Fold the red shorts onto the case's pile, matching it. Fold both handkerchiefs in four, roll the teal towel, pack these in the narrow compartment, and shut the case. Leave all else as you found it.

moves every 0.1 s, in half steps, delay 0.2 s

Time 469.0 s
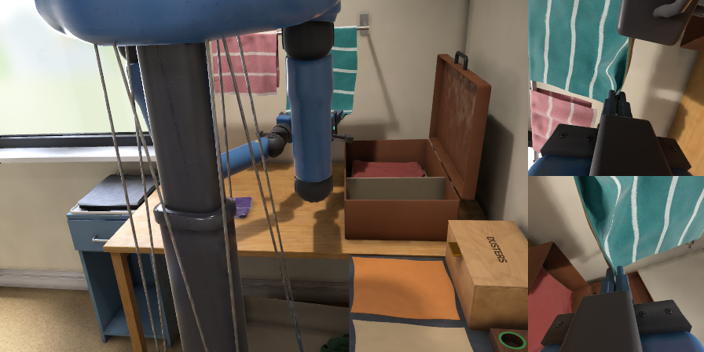C523 R558609641549488586498401487006e522617510 L520609647538488592502599512006e431616548

R492522478475498505500 L492520478477500504500
R492520481475498505500 L492520478477500504500
R492520481477498504500 L492518481477500504500
R491520479477498504500 L492518481478498505500
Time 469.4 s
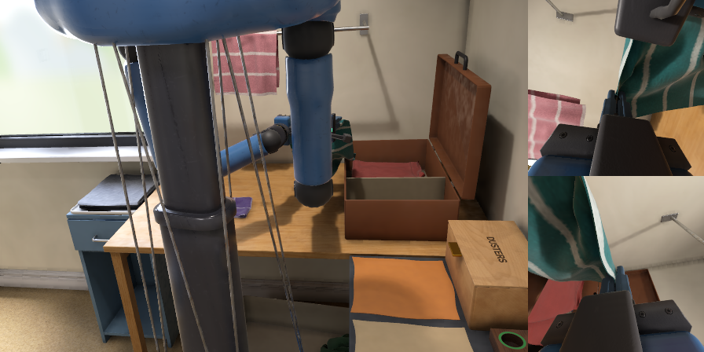C523 R556614636549506587502400506006e522617505 L518614642539506592499600494006e427617545

R492520478477498504500 L492520478478498505500
R492518478477498504500 L491520476477500504500
R492518478478498505500 L492518478477500504500
R491518479478498505500 L492518478477500504500
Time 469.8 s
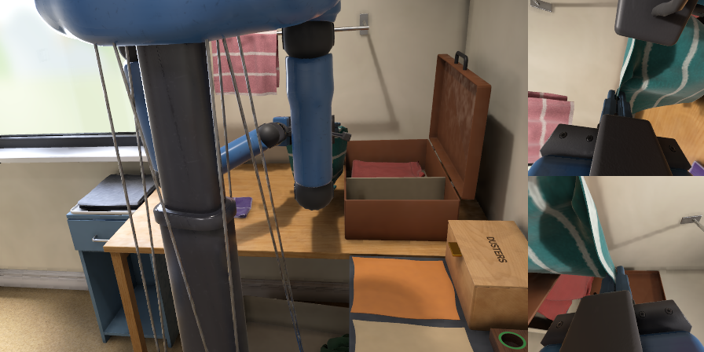C523 R554619631547524585504403526006e522617502 L516619637538525589496597475006e426617544

R491518479477496504500 L492518478477500504500
R489520478477496504500 L489518478478498505500
R490522475478498505500 L488520476477498506500
R488522473477498506500 L488524473475498505500
